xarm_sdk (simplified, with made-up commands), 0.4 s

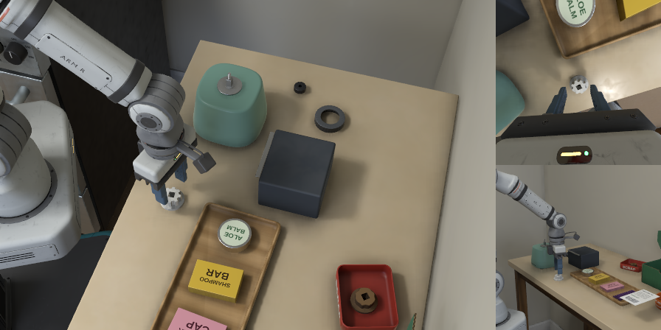R 359 -146 47, 1 0 -100, -70 -71 -1, 46. Camera 347 -834 1077, 12 56 -82, 98 -20 0
arm.set_servo_cartesian([358.7, -146.3, 46.5, -179.7, -0.4, -44.5])
arm.set_gripper_position(353)

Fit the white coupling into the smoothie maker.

arm.set_servo_cartesian([358.6, -145.8, 41.3, -180.0, -0.3, -45.1])
